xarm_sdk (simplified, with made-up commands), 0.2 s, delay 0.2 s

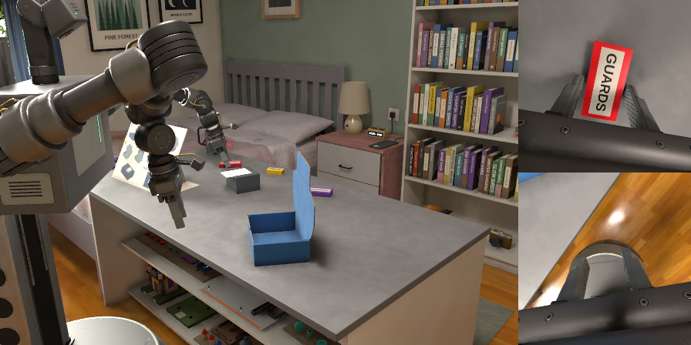R 362 -98 756, 18 7 -98, 7 -100 -6, 44. L 419 772 630, 34 0 -94, 0 -100 0, 56. Base. Camera 564 -1148 1209, -1 95 -31, 100 0 -3
right.set_servo_cartesian([362.2, -98.0, 755.7, -176.6, -10.8, 3.2])
right.set_gripper_position(344)
left.set_servo_cartesian([419.3, 771.8, 630.4, 179.9, -20.1, 0.2])
left.set_gripper_position(429)
base.move(0.0, 0.0, 0.0)

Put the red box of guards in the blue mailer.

right.set_servo_cartesian([362.1, -98.0, 755.6, -176.5, -10.8, 3.2])
left.set_servo_cartesian([419.4, 771.9, 630.2, 179.9, -20.1, 0.2])
left.set_gripper_position(383)
